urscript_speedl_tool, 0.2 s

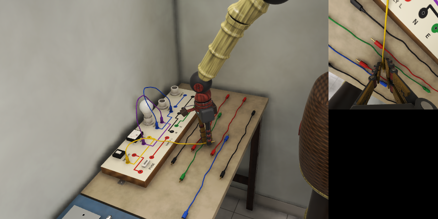R 103 854 1045, 8 100 3, -24 -1 97, 12. Base. Camera 878, -5 55 83, 100 9 0

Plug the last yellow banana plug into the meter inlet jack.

speedl(in_tool([0.001, -0.003, -0.002, 0.00, 0.00, 0.00]), a=5)
rq_move(255)
set_base([0.000, 0.000, 0.00])
